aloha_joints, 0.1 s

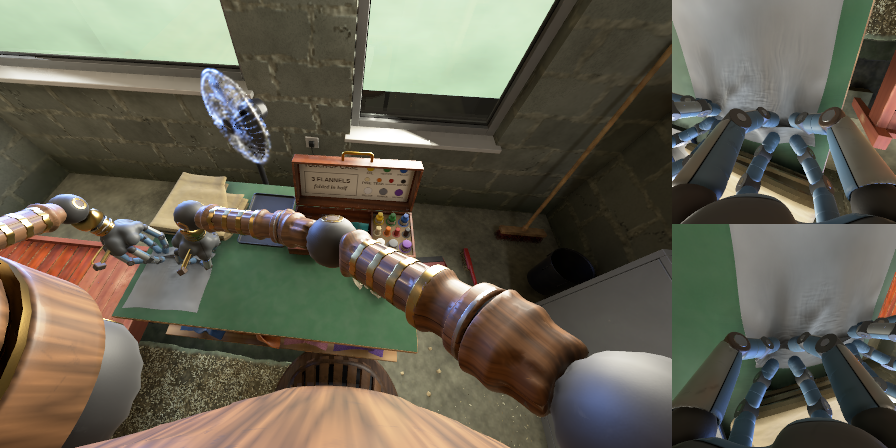R joints -38 58 -70 44 59 -60 33, 462 517 864, -1 34 -94, 71 66 23, 25, tips 0 -22 179, 22 0 179, 0 22 179, -26 2 179. L joints 87 83 -125 78 112 -59 -64, 461 666 864, -1 -34 -94, -71 66 -23, 26, tips 0 23 179, 23 0 179, 0 -22 179, -27 -1 178. Torso joints 477. Camera 101 9 1707, 53 3 -85, 7 -100 0
[1.525, 1.440, -2.180, 1.363, 1.958, -1.036, -1.121, 0.13, 0.000, 0.023, 0.179, 0.023, 0.000, 0.179, 0.000, -0.022, 0.179, -0.027, -0.001, 0.178, -0.670, 1.011, -1.215, 0.764, 1.024, -1.051, 0.579, 0.13, 0.000, -0.022, 0.179, 0.022, 0.000, 0.179, 0.000, 0.022, 0.179, -0.026, 0.002, 0.179, 0.477]

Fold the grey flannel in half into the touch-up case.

[1.523, 1.434, -2.179, 1.353, 1.960, -1.039, -1.128, 0.09, 0.000, 0.019, 0.179, 0.017, 0.000, 0.178, 0.000, -0.016, 0.178, -0.023, 0.000, 0.178, -0.665, 1.005, -1.215, 0.768, 1.023, -1.047, 0.578, 0.08, 0.000, -0.017, 0.178, 0.016, 0.000, 0.178, 0.000, 0.016, 0.178, -0.022, 0.000, 0.179, 0.476]
